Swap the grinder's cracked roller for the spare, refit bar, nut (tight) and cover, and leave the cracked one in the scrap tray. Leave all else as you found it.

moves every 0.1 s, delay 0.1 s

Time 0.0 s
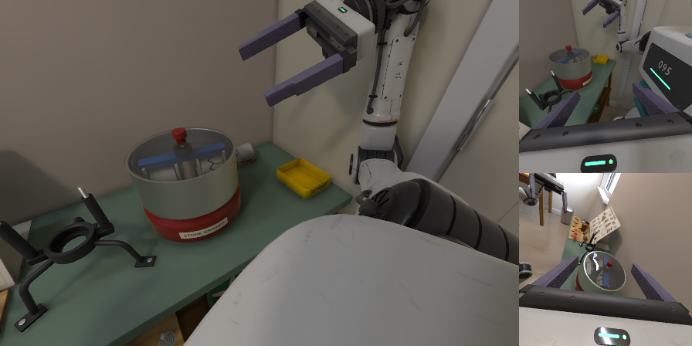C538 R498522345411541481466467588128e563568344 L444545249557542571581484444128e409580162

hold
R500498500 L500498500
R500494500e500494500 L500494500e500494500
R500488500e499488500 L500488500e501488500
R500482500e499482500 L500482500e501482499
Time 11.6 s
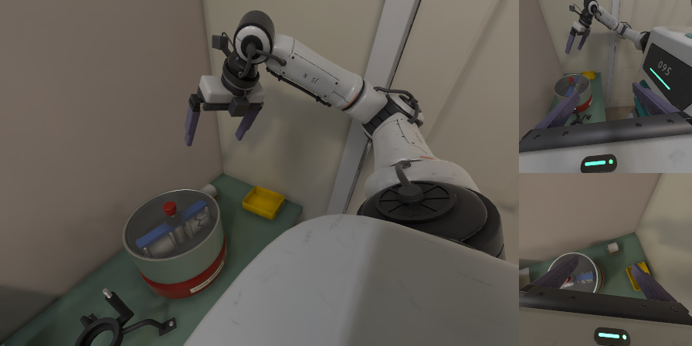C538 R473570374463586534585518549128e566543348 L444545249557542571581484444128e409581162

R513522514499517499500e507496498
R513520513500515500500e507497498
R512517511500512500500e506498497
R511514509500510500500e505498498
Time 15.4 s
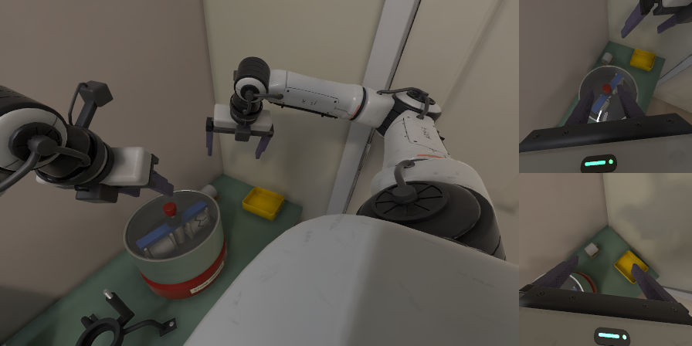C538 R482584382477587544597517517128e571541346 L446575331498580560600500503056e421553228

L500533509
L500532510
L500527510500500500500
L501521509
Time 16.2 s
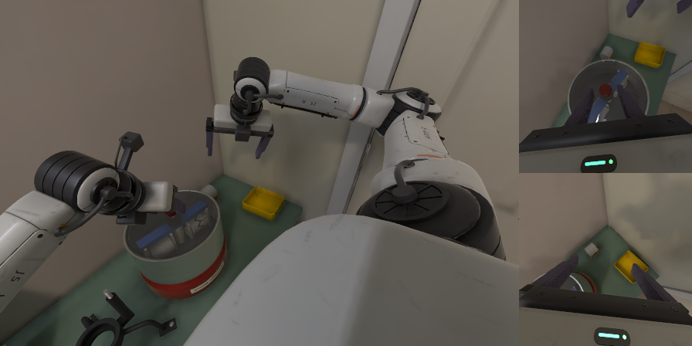C538 R482584382477587544597517517128e571541346 L446596339498580560600500503056e426563229

hold
hold
hold
R500500500500501500460 L500500500500500500460
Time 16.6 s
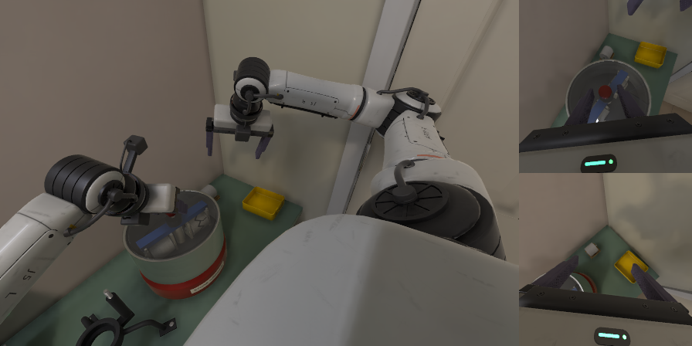C538 R482584382477587544597517517128e571541346 L446598340498580560600500503056e427563230

R500500500500501500460 L500500500500500500460
R500500500500500500460 L500500500500500500460
L500500500500500500460
R500500500500500500460 L500500500500500500467
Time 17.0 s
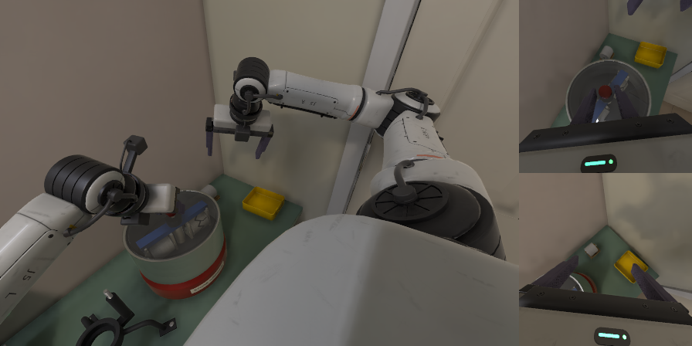C538 R482584382477587544597517516124e571541346 L446598340498580560600500503033e427563230

R500500500500500500460
R500500500500500500475
hold
L500498500
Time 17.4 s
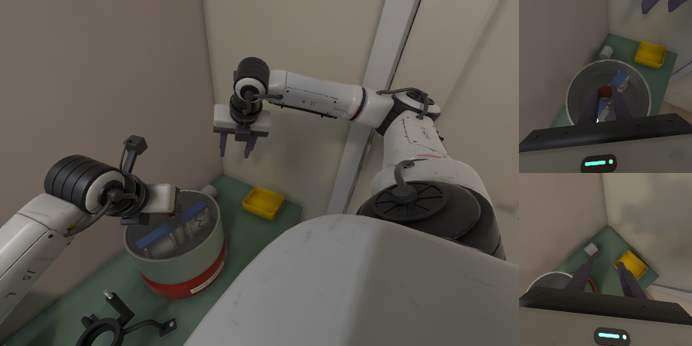C538 R482584382477587544597517516059e571541346 L446598340498580560600500503028e427563230

L500488501
L499476500
L496465492500499500500
L491461483500498500500
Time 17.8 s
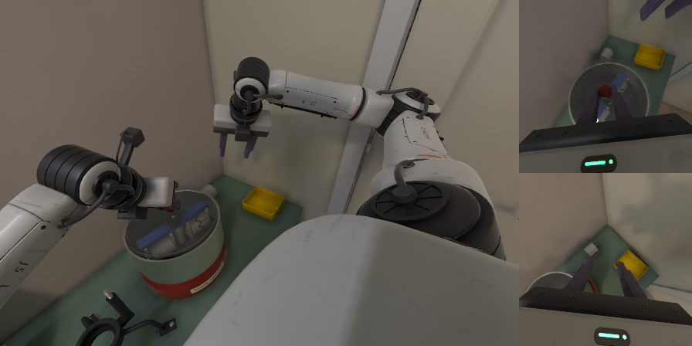C538 R482584382477587544597517516059e571541346 L446593340498580560600500503028e427560230

L484470469499495500500
L477483458499491500500e477504476
L474491452499489500500
R499500499 L473495451499488499500
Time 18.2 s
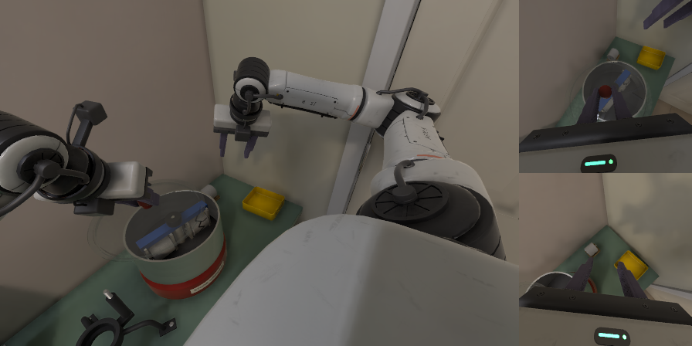C538 R482584382477587544597517516059e571541346 L440580327493580559599500511028e419557224

R494501493498503501500 L473496451498487499500
R487503485496507502500 L472496451498486500500
R480506476492514503500 L472496450499485500500
R474508469488520505500 L472496450500486500500
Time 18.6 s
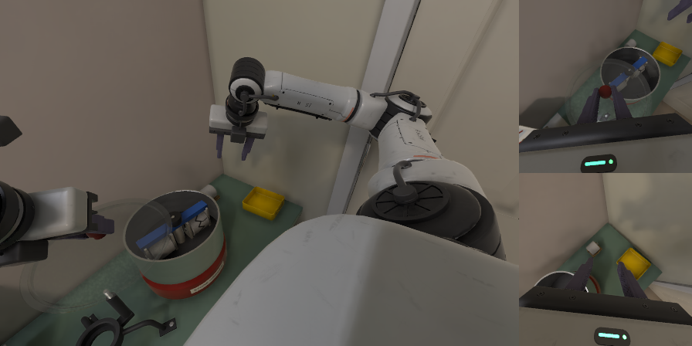C538 R479585379478588543598519511059e567544347 L428577306483581556596500530028e409559210

R471508465485526506500 L472496451500487500500e482494461
R470509463483530505500e448518508 L473495452500487500500e483489460
R469509462484531504500e450506506 L476495455500489500500e485485458
R468509462486529502500e455496503 L479496460500492500500e488488459
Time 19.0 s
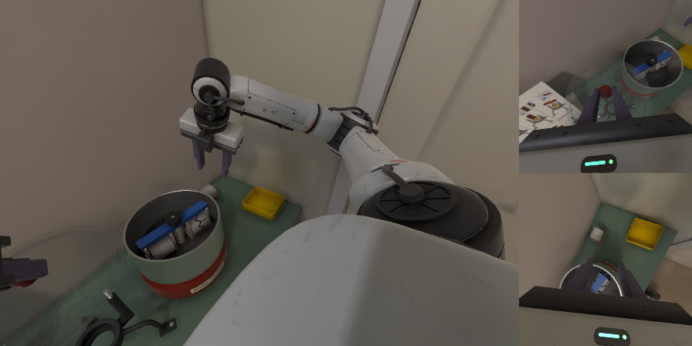C538 R467588364485594530592525470059e547553352 L416575284471580552588500548028e402558193

R469510463487525501500e459491501 L484497469500495500500
R471511464487522499500e463489499 L489498480500497500500
R475512468487521497500e468489498 L495499491
R480511473487520496500e472490497 L498500497
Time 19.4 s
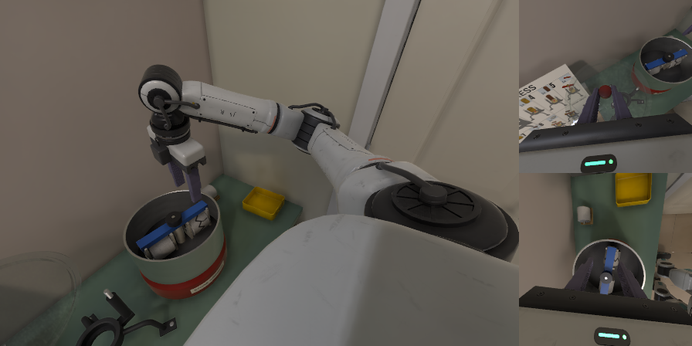C538 R454593348493599515573515433059e528551353 L409574271467580550583499556028e399555179

R485508480489515497500e481495497
R490505486493509498500e487501497
R495503493
R498501498499501500500
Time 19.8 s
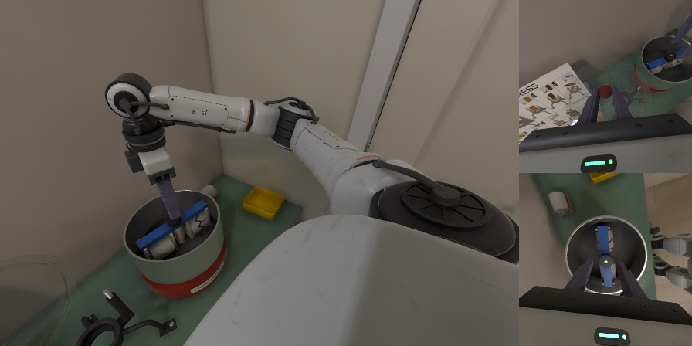C538 R447596339500600501556500417059e518548351 L409574270467580550583500556028e399555179

hold
hold
R501507500
R501514500
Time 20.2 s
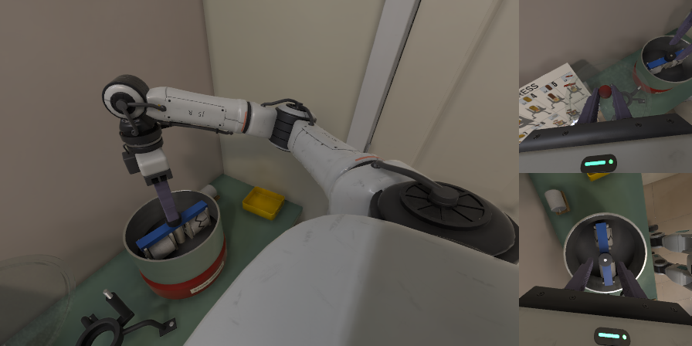C538 R446597338501600500555499416059e517548351 L409574270467580550583500556028e399555179

R500517501
R500517501
R500515500
R500512499
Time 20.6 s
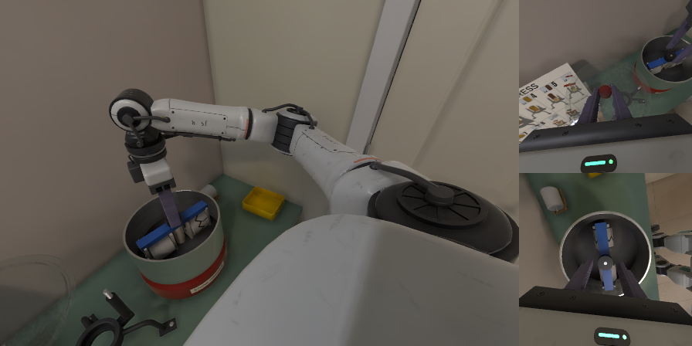C538 R446603339501600500555499416059e519551351 L409574270467580550583500556028e399555179

R500507500
hold
hold
hold
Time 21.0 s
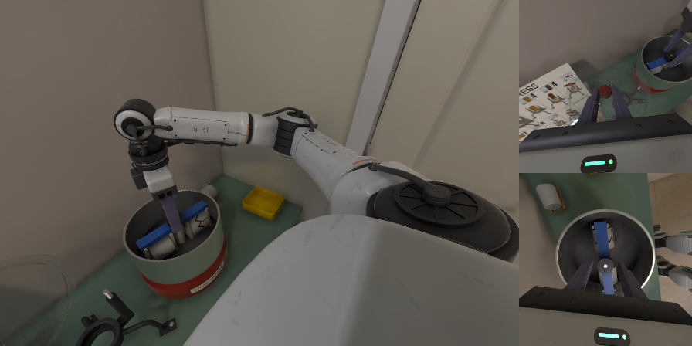C538 R446607338500600500555499416059e519552351 L409574270467580550583500556028e399555179

R500500500500500500460
R500500500500500500460
R500500500500500500460
hold
R500500500500500500460
R500500500500500500490
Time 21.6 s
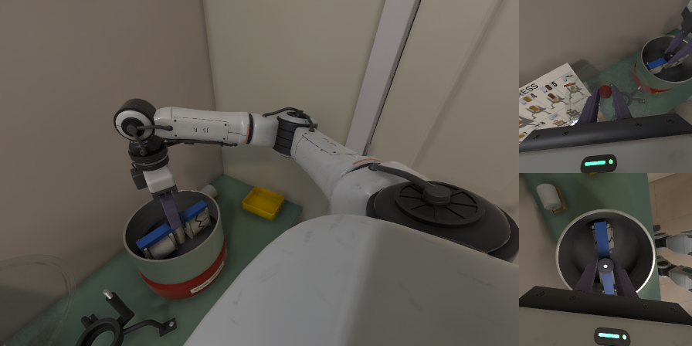C538 R446607338500600500555499416037e519552351 L409574270467580550583500556028e399555179

R500500500500497500490
R500500500500491500490
R500500500500483500500
R500500500500474500500
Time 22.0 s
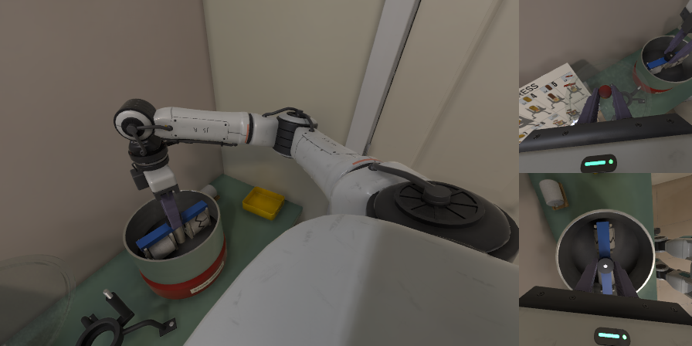C538 R446607338501600500562499422037e519552351 L409574270467580550583500556028e399555179

R500500500500465500500
R500500500500455500500
R500500500500448500500
R500499500500445500500
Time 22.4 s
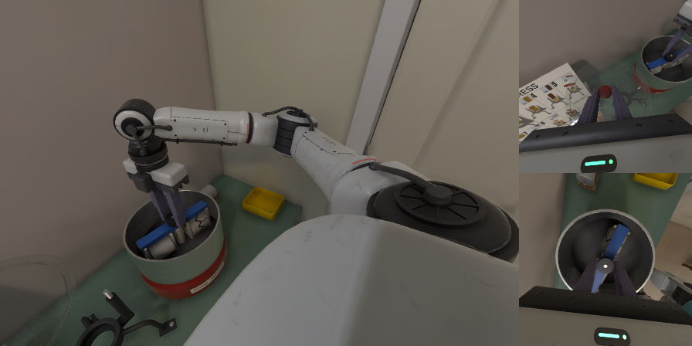C538 R446607338501600500595499469037e519552351 L409574270467580550583500556028e399555179

R500499500500445500500
R500499500500446500500
R500499500500446500500
R500499500500446500500
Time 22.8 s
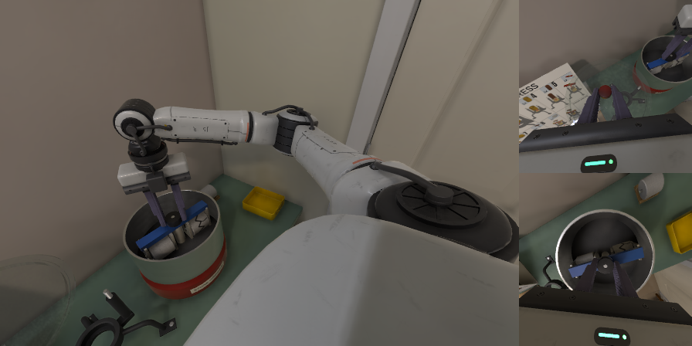C538 R447606338501600500587499549037e519551351 L409574270467580550583500556028e399555179

R500499500500445500500
R499499500500445500500
R499499500500446500500
R499499500500446500500e502495501
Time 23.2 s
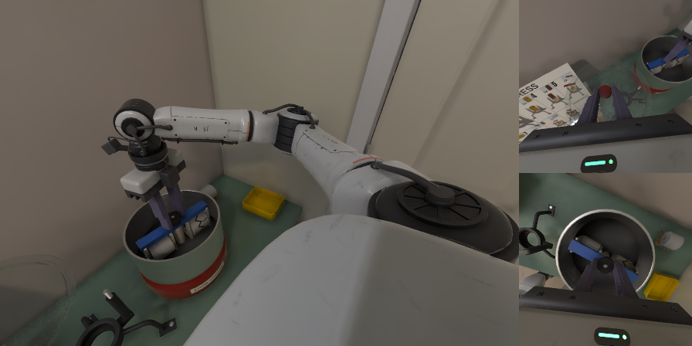C538 R446606338500600500524499597037e519551351 L409574270467580550583500556028e398555179

R499499500500445500500
R499499500500445500500
R499499500500446500500
R499499500500446500500
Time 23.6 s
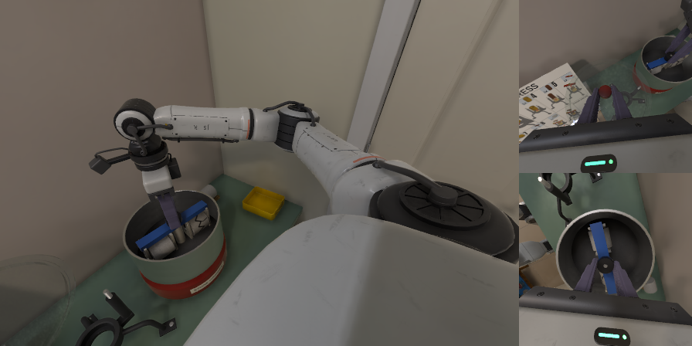C538 R446606339500600500445500584037e520549351 L409574270467580550583500556028e398555179

R499499499500446500500
R499499499500446500500
R499499499500445500500
R500499499500445500500
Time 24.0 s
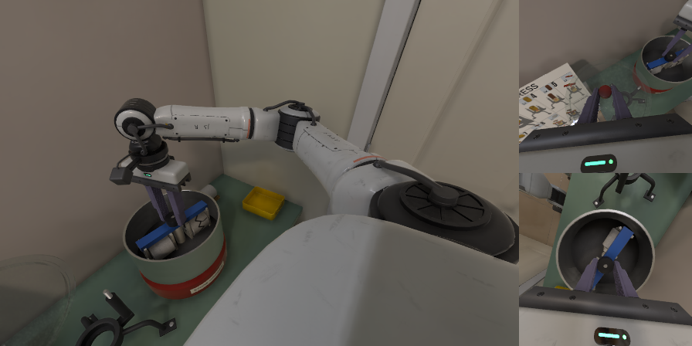C538 R446606338500600500402500518037e520549351 L409574270467580550583500556028e398555179

R500499499500445500500
R500499499500446500500
R500499499500446500500
R500499499500445500500
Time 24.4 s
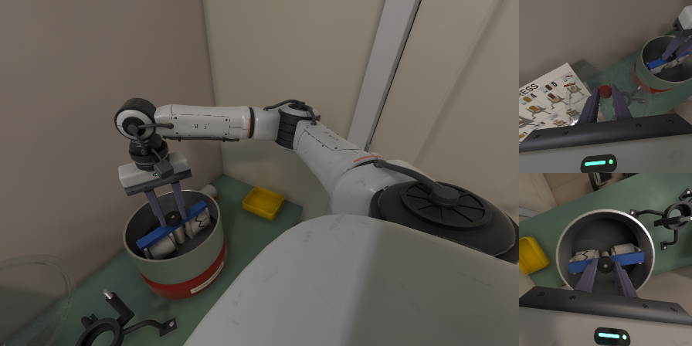C538 R447606338500600500420500440037e520548351 L409574270467580550583500556028e399555179

R500499499500449500500e499496500
R500499499500457500500
R500499499500471500500
R500500499500487500500
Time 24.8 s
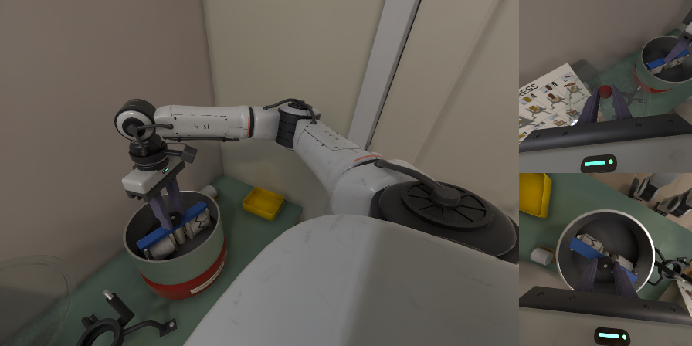C538 R446607338500600500477500403037e520548351 L409574270467580550583500556028e399555178

R500500499500496500500
hold
hold
R500500499500501500513
hold
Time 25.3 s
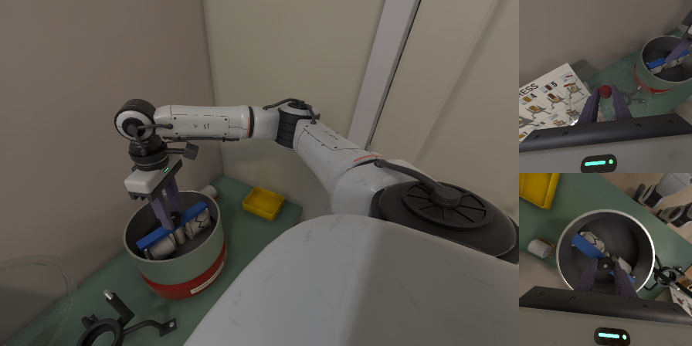C538 R446607338500600500484500401037e520548351 L409574270467580550583500556028e399555178

hold
hold
R500500501500508500500
R500500501500523500500
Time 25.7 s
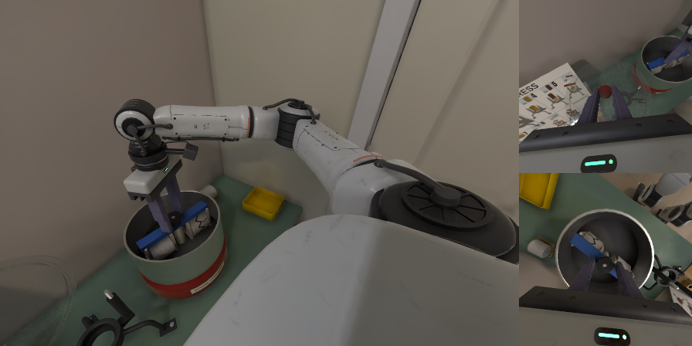C538 R446607338500600500483500401050e520548352 L409574270467580550583500556028e399555179

R501500501500537500500
R501500500500548500500
R500500500500553500500
R500500500500555500500
